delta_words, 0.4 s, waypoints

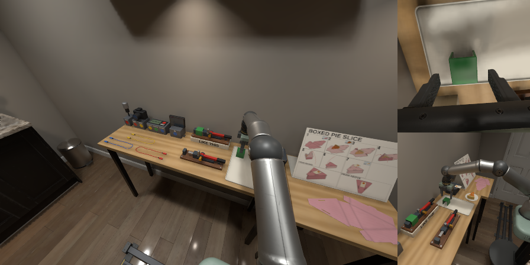R 287 604 643, 0 100 0, -37 0 -93, 76. Camera 688, 0 60 80, 100 0 0

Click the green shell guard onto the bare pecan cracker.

R down 43 tipaway 0
